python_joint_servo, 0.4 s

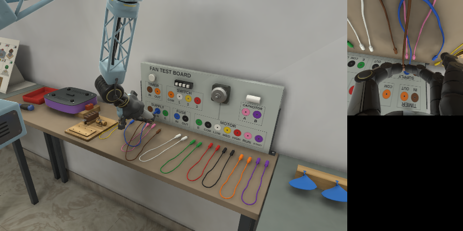R joints 36 57 24 126 13 -43 -128, 703 -144 81, 65 -14 -75, 11 99 -8, 5, tips 0 -18 159, 30 98 175, 0 10 160, -30 96 176. Torso joints 645. Camera -171 -590 601, 84 29 -45, 34 -94 2
arm.servo_j([0.620, 1.002, 0.426, 2.197, 0.228, -0.748, -2.229])
arm.gripper.move(0.005)
arm.move_thumb(0.000, -0.018, 0.159)
arm.move_index(0.030, 0.098, 0.175)
arm.move_middle(0.000, 0.010, 0.160)
arm.move_ring(-0.030, 0.096, 0.176)
torso.move(0.645)

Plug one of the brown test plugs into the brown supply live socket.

arm.servo_j([0.339, 1.008, 0.355, 2.141, 0.559, -0.858, -2.360])
arm.gripper.move(0.000)
arm.move_thumb(0.000, -0.004, 0.150)
arm.move_index(0.030, 0.103, 0.172)
arm.move_middle(0.000, -0.011, 0.146)
arm.move_ring(-0.030, 0.103, 0.172)
torso.move(0.644)
